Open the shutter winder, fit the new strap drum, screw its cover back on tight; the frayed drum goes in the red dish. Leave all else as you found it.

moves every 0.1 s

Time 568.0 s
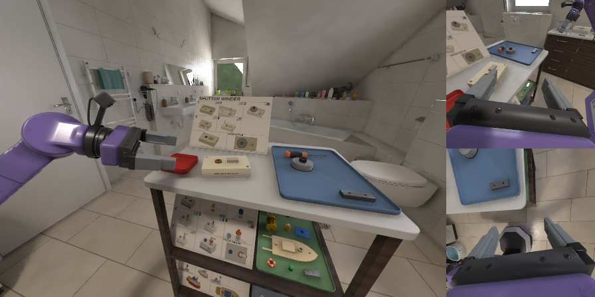C522 R619541300483593533596523485094e626550223 L472537334592525528525517405094e375576272

hold
R500499500 L500499500
R500496500e500496500 L500496500e500496500
R500491500e500491500 L500491500e500491500
R500485500e500485500 L500485500e500484500
R500479500e500479500 L500479500e500479500
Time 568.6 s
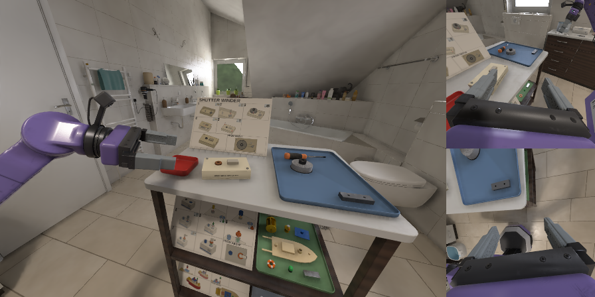C522 R619541300483593533596523485094e626550223 L472537334592525528525517405094e376576272

R500474500e500474500 L500474500e500475500
R500469500e499470500 L500469500e501471501
R500466499e498467501 L500466500e501469502
R500466499e498468501 L500467500e501469501
R500469500e499470501 L500469500e500470501
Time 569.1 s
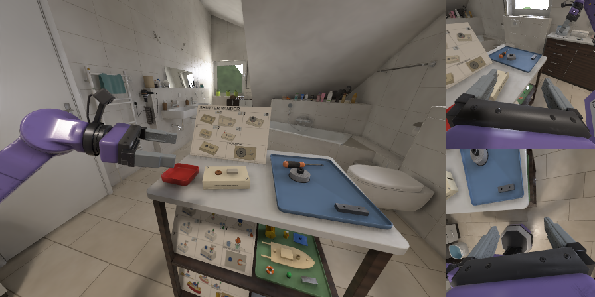C522 R619540300483593533596523485094e625548223 L472535334592525528525517405094e376575272

R500471500e500471500 L500471500e500471500
R500471500e500471500 L500470500e500471500
R500472500e500472500 L500471500e500472500
R500473500e500473500 L500473499e500473499
R500473500e500473500 L500473499e500473500
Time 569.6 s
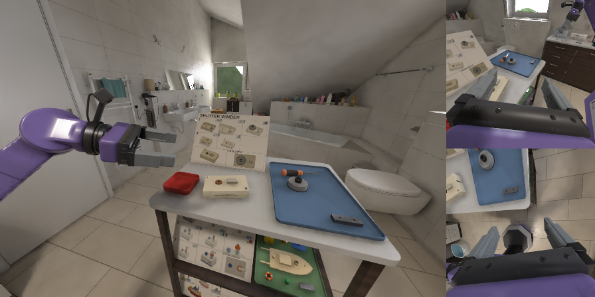C522 R619540300483593533596523485094e625549223 L472535334592525528525517405094e376576272

R500473500e500473500 L500473500e500473499
R500473500e500473500 L500473500e500473500
R500474500e500474500 L500474500e500474500
R500474500e500474500 L500475500e500475500
R500474500e500474500 L500475500e500475500
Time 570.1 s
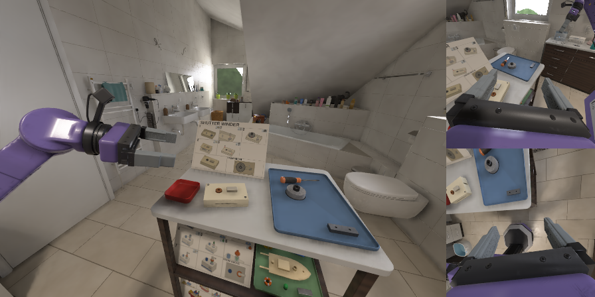C522 R619540300483593533596523485094e625549223 L472535334592525528525517405094e376576272

R500474500e501474500 L500475500e500474500
R500472500e500472500 L500471500e500472500
R500472500e500473500 L500472500e500472500
R500472500e500472500 L500471500e500472500
R500473500e500473500 L500473500e500473499
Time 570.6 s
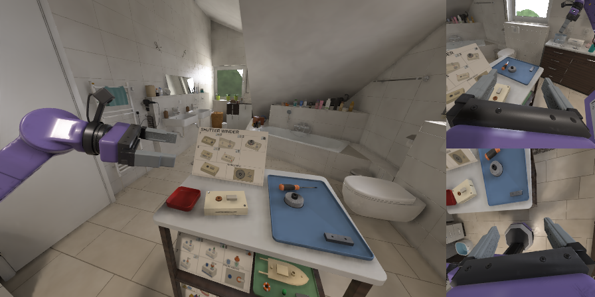C522 R619540300483593533596523485094e625549223 L472535334592525528525517405094e376576272

R500473500e500473500 L500473500e500473500
R500474500e500474499 L500474500e500474499
R500474500e500474500 L500474500e500474500
R500474500e500474500 L500474500e500474500
R500474500e500474500 L500474500e500474500
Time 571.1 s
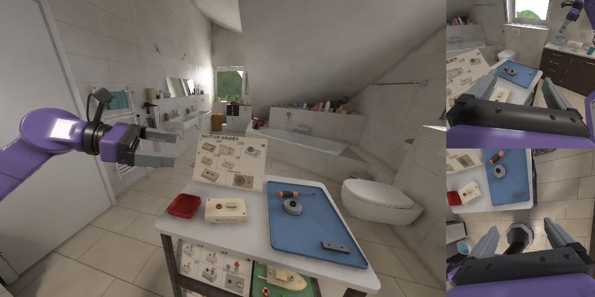C522 R619540301483593533596523485094e625548223 L472535334592525528525517405094e376575272

R500474500e500474500 L500474500e500474500
R500475499e501475499 L500475500e500475500
R500477499e502477499 L500477499e499476498
R500481500e504481498 L500482500e498479497
R500487500e503486499 L500487500e498485498
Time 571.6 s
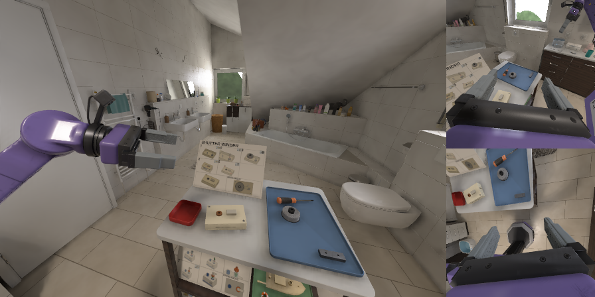C522 R619541300483593533596523485094e626550223 L472536334592525528525517405094e376576272

hold
hold
hold
hold
L500499499 B504500504
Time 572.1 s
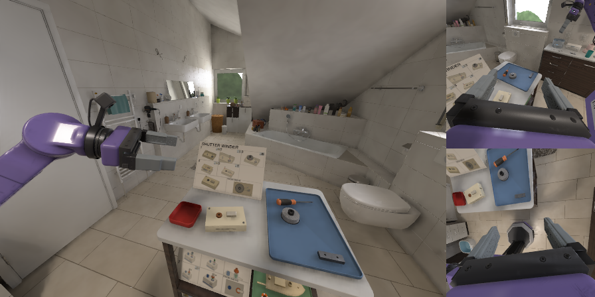C522 R619542300483593533596523485094e626550223 L472537334592525529525517405094e376576272

B514500517
R499500502 L499500501 B528501536
B542502555
R498502509 L498503508 B552503566
L498502506 B556503569
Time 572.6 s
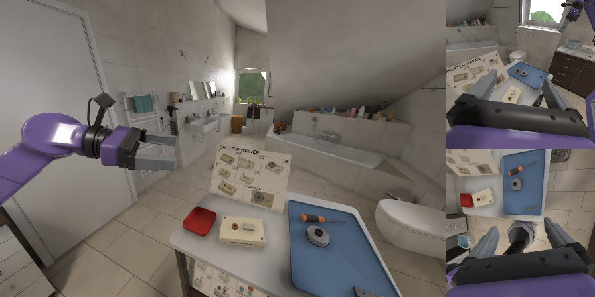C522 R618542301483593533596523485094e625550217 L472537334592526529525517405094e376576272

L498500501 B553503566
B545502557
B533502542
B518501522
R501498495 L501498496
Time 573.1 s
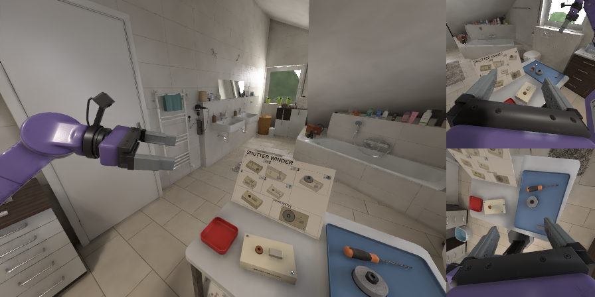C522 R618542301483593533596523485094e626549222 L472537333592525528525516405094e376576270

L502498495
hold
R501500499
hold
hold
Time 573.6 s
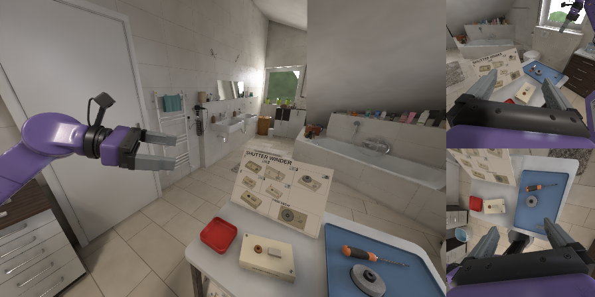C522 R619542300483593533596523485094e626550222 L472537333592525528525517405094e376576271

hold
hold
hold
hold
hold
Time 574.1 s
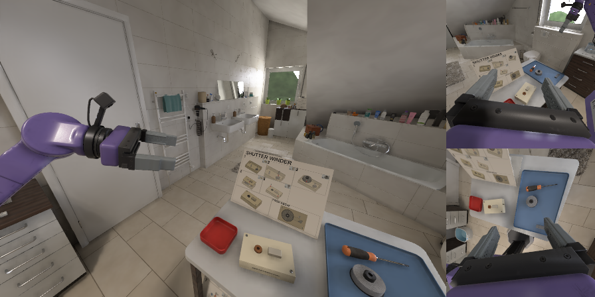C522 R619542300483593533596523485094e626550223 L472537334592525529525517405094e375576272

R499500500
R497501501500501502500
R494504504499503505500
R489507507499506508500
R484509511498508512500
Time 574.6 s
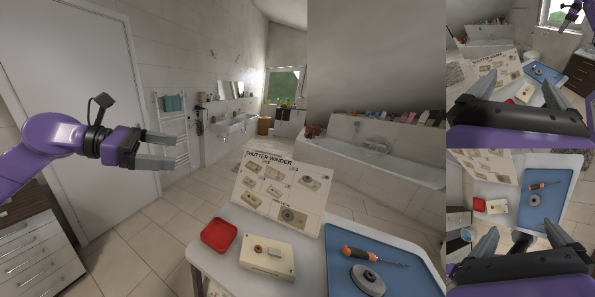C522 R617542302480592533595527483094e626550223 L472537334592525529525517405094e375576272

R480511514498511515500
R476513517497513519500
R472514521496516522500
R468516524495519526500
R466516528494521529500
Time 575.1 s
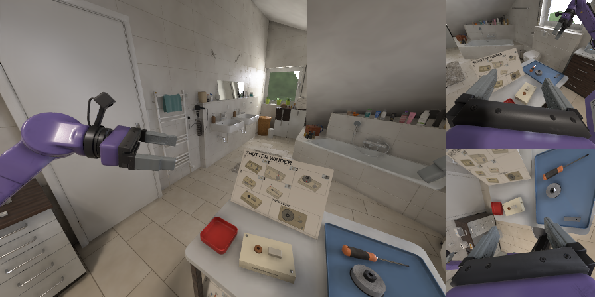C522 R606548310461585535577551461094e628553225 L472537334592525529525517405094e375576272

R465516531493523532500
R464514534492525535500
R465514537491527537500
R467513540490529539500e508520503
R471512542489531541500
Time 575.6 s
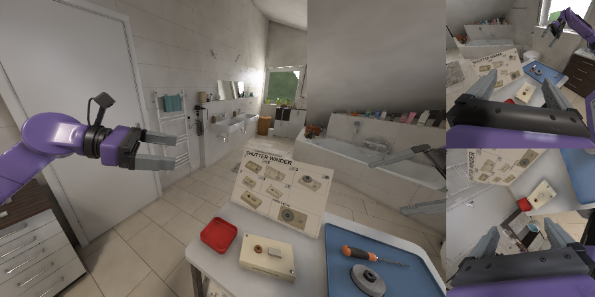C522 R591554324438565544526570433094e630558226 L472537334592525529525517405094e376576272

R475511543488531543500
R481511544488532544500
R487511544487532546500e507522499
R493512543487532547500
R500513541487532548500
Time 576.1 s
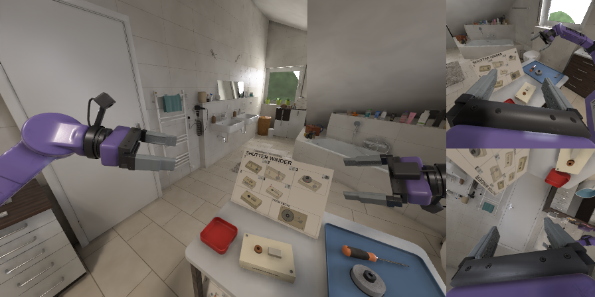C522 R584559341431533564454549426094e633566227 L472537334592525529525517405094e376576272

R507514538488531548500
R514516534489531548500e505521495
R520518530490530548500e505522494
R526520524492529548500e504520494
R530521519493528547500e503517494
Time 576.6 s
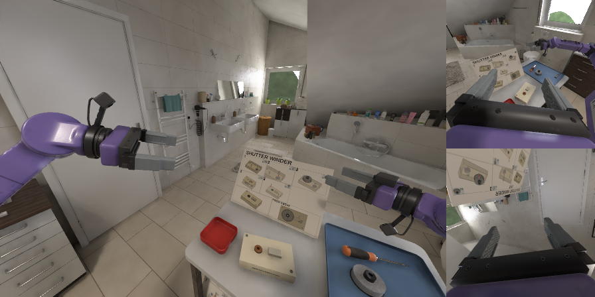C522 R590566355451504587413491451094e635574225 L472537334592525528525517405094e375576272

R533524513494527546500e503517491
R534525507496526544500e502516494
R535526502497525541500e502514492
R534526497499523538500e502512491
R534527493500522536500
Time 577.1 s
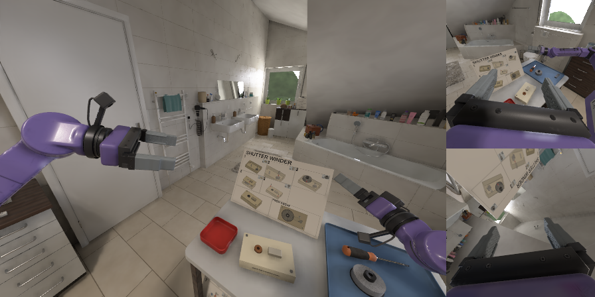C522 R604576357486491599423438483094e635579222 L472537334592525528525517405094e375576272

R532526490501520533500
R529525488502518530500
R526523487502516526500
R523521487502515523500
R519518488502513519500
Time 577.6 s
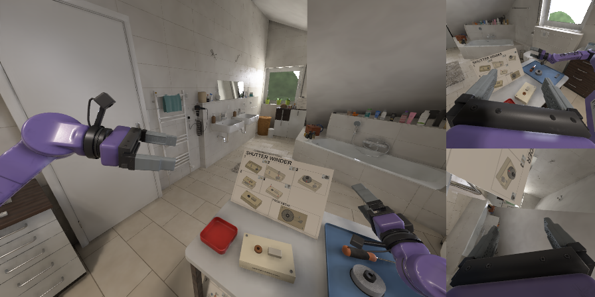C522 R615586352514489598451413497094e636583220 L472537334592525528525517405094e375576272

R515515489502510515500
R511512491502508511500
R508508494501505508500
hold
R502501499
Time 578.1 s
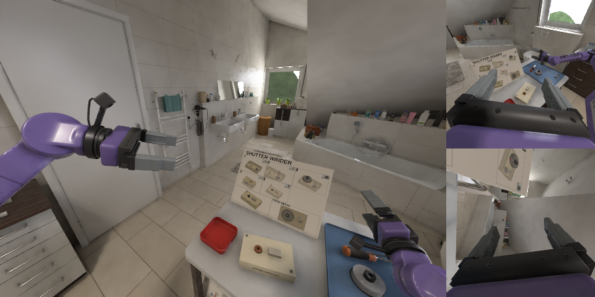C522 R619590349524490596463407500094e636584219 L472537334592525528525517405094e375576272

R500500499500501500500
hold
hold
R500500500
R503501501500501502500 L501501500499500500497
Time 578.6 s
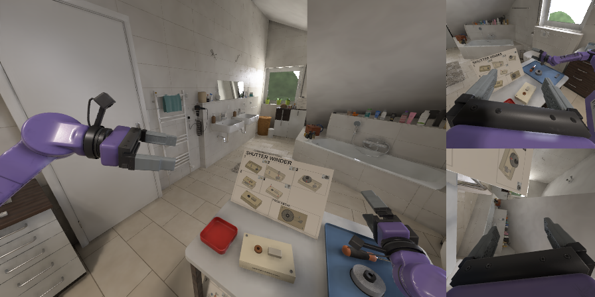C522 R619590349525490596463407500094e636584219 L472537334592525529525517405094e375576272

R512505504500504510500 L507504499494498500500
R524512508501509520493 L515510498488496500493
R540520512502515534500 L525516496480492501500
R552528515503522545489 L533522496473490501494
R558534513505527552500 L540526494467488501500
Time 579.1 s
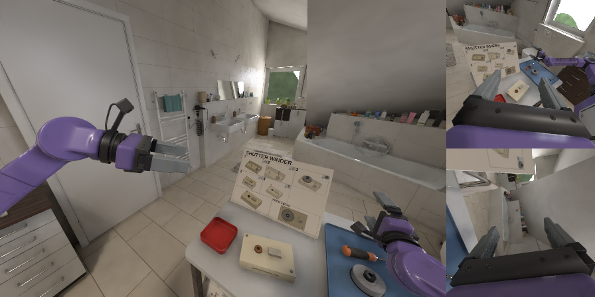C522 R630595353540499592494400502094e636582224 L479541333590531529531499405079e377574274

R558538510507532555484 L543528494464487501494
R553539504509536555500 L544529493463486501500
R546538500511539554495e493498536 L544529492463486501494
R536537495513542552500e491498537 L545530492463486501500
R527537491515544549495e490500536 L545529491463486501494
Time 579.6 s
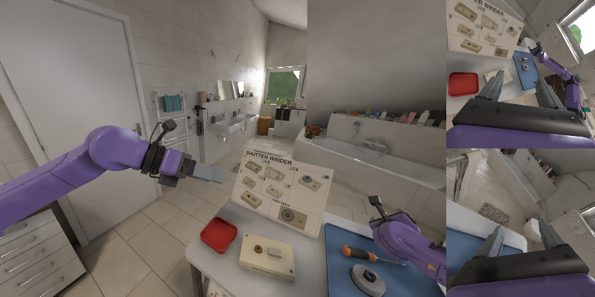C522 R651610355568532566560424475073e633580238 L496553330585546526548455425067e383565282

R517535488515547546500e488498537 L545529491463486502500
R508532486515549544495e487500536 L545529491462486501493
R496529485515551541500 L545528490462486501500
R486526485515553539495 L544528491463486501496
R474523486514554536500 L541525491466487501500
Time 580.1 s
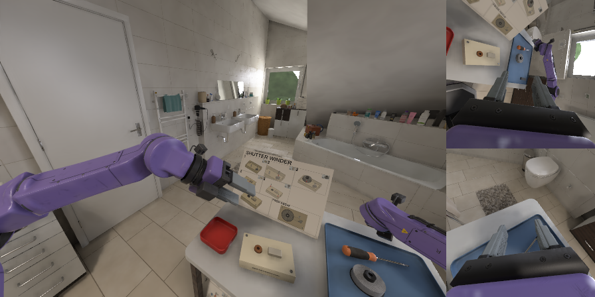C522 R654623350569566528555475421058e628580252 L515564327580558514559426468050e395556292

R465520488512555534496 L537523492469488501500
R457521490510554531500 L529518494476491500500
R454522493508550528500 L521513495483493500500
R460520495505540522500 L511507497490496500500
R470516496503529516500 L505503498495498500497
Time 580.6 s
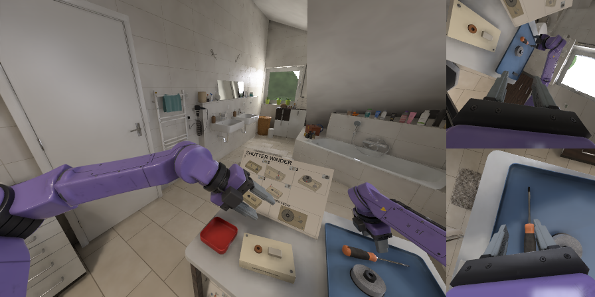C522 R637633346541591495487500401054e620581264 L527572324579562504562421502050e404552298

R483509498502516509500
R492505499501507504497
R498501500500502501497
hold
R500500500
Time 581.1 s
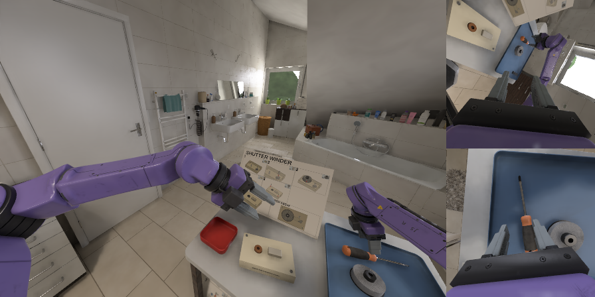C522 R634634345535593492477500403051e619582266 L527572324579562503562421503047e405552298

hold
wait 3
R495505495
R491511491
R493521489
R500527491
